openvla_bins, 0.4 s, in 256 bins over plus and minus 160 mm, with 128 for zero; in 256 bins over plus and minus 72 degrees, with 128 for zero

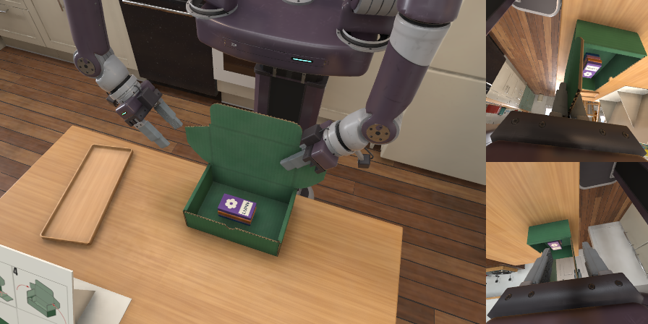R -177 -70 796, 60 65 47, 33 -73 60, 58. L 103 -2 739, -62 31 72, -34 73 -60, 7. Base. Camera 741, 1 -63 -78

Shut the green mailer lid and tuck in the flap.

174 104 143 128 129 128 157 129 128 128 128 128 128 0 128 128 128
